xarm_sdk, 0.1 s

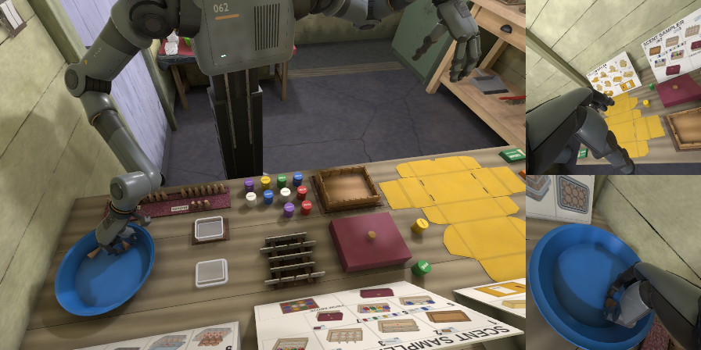R 374 -492 843, -1 3 -100, 25 -97 -3, 8, tips 16 29 124, 25 64 125, 6 44 75, -13 40 66. L 371 420 1226, 1 0 -100, -98 -17 -1, 96, tips 17 13 122, 29 -106 123, 6 -107 125, -18 -107 121. Base. Camera 796 -207 1551, -59 21 -78, 35 94 -1
right.set_servo_cartesian([374.3, -491.5, 843.0, -178.4, 0.0, 14.7])
right.set_gripper_position(75)
right.move_thumb(16.3, 29.2, 123.7)
right.move_index(25.1, 64.3, 124.9)
right.move_middle(5.6, 44.0, 74.6)
right.move_ring(-13.1, 40.0, 66.4)
left.set_servo_cartesian([371.0, 420.2, 1226.0, -179.5, 0.0, -80.0])
left.set_gripper_position(850)
left.move_thumb(16.9, 12.6, 122.0)
left.move_index(29.1, -106.0, 123.5)
left.move_middle(5.6, -106.9, 124.6)
left.move_ring(-18.0, -107.0, 121.0)
base.move(0.0, 0.0, 0.0)

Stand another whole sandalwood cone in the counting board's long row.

right.set_servo_cartesian([373.5, -490.8, 842.0, -178.5, 0.0, 14.7])
right.set_gripper_position(73)
right.move_thumb(16.4, 29.0, 123.7)
right.move_index(24.8, 64.4, 124.9)
right.move_middle(5.6, 44.1, 74.1)
right.move_ring(-13.3, 40.0, 65.9)
left.set_servo_cartesian([371.1, 420.3, 1226.0, -179.5, 0.0, -80.0])
base.move(0.0, -0.1, 0.0)
